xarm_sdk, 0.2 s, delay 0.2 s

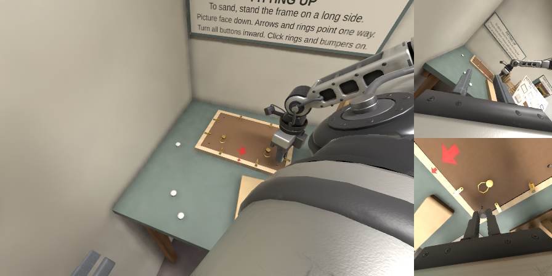R 176 -501 62, -6 0 -100, -4 -100 0, 17. L 283 18 151, 36 -93 0, -78 -30 55, 49. Base. Head -47 46. Camera 95 -59 539, 47 -51 -72, -73 -68 0
right.set_servo_cartesian([175.8, -500.7, 62.3, 180.0, 3.3, -2.2])
right.set_gripper_position(128)
left.set_servo_cartesian([283.1, 18.4, 151.2, 90.0, -56.7, 20.8])
left.set_gripper_position(376)
base.move(0.0, 0.0, 0.0)
head.move(-47.3, 45.9)

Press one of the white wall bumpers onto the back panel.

right.set_servo_cartesian([177.5, -497.9, 37.8, 180.0, 3.3, -2.2])
right.set_gripper_position(0)
left.set_servo_cartesian([283.1, 18.3, 151.2, 90.0, -56.7, 20.8])
